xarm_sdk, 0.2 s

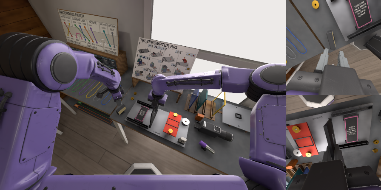R 469 -79 974, 0 0 -100, 43 90 0, 10. L 519 161 961, -1 1 -100, -91 -42 0, 29. Base. Head 0 52. Camera 126 0 1529, 62 0 -78, 0 -100 0
right.set_servo_cartesian([469.1, -79.0, 974.3, 179.9, -0.3, 154.6])
right.set_gripper_position(88)
left.set_servo_cartesian([519.5, 160.6, 961.4, 179.9, 0.5, -64.9])
left.set_gripper_position(260)
base.move(0.0, 0.0, 0.0)
head.move(0.0, 51.5)

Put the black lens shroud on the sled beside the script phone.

right.set_servo_cartesian([469.2, -79.1, 959.4, 179.8, -0.3, 154.6])
right.set_gripper_position(0)
left.set_servo_cartesian([519.7, 190.4, 990.3, 179.9, 0.5, -64.8])
